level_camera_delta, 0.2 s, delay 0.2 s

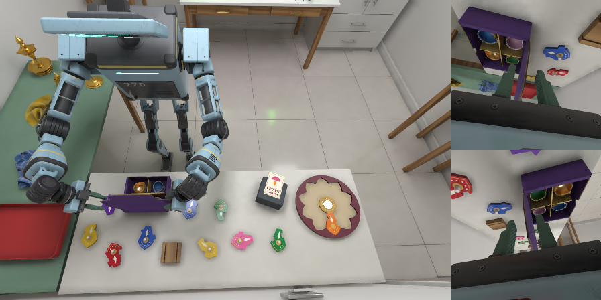R -464 929 259, 58 82 1, -3 1 100, 34. L -202 929 267, -57 82 -1, 2 0 -100, 34. Base. Camera 1096, 3 88 48, 100 -3 0

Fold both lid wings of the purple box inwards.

R505508500500500500500 L495507500500500500500 B500500500
